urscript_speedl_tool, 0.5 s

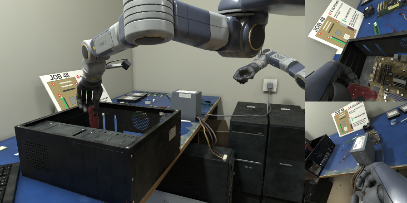R 464 194 1226, -31 49 -81, -86 22 46, 7, tips 17 31 106, 18 63 108, 6 44 74, -10 40 66, -21 39 59. L -209 228 815, -7 100 -6, 39 -3 -92, 23, tips 15 -29 124, 20 -66 124, 5 -67 125, -13 -62 121, -28 -65 109. Base. Camera 411, 0 24 97, 100 2 0

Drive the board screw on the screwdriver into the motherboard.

speedl(in_tool([0.001, 0.000, 0.001, 0.00, 0.00, 0.00]), a=5) # right
rq_move(235) # right
set_thumb([0.000, 0.000, 0.000]) # right
set_index([0.000, 0.000, 0.000]) # right
set_middle([0.000, 0.000, 0.000]) # right
set_ring([0.000, 0.000, 0.000]) # right
set_little([0.000, 0.000, 0.000]) # right
speedl(in_tool([-0.003, 0.000, 0.000, 0.13, -0.04, 1.56]), a=5) # left
rq_move(235) # left
set_thumb([0.000, 0.000, 0.000]) # left
set_index([0.000, 0.000, 0.000]) # left
set_middle([0.000, 0.000, 0.000]) # left
set_ring([0.000, 0.000, 0.000]) # left
set_little([0.000, 0.000, 0.000]) # left
set_base([0.000, 0.000, 0.000])
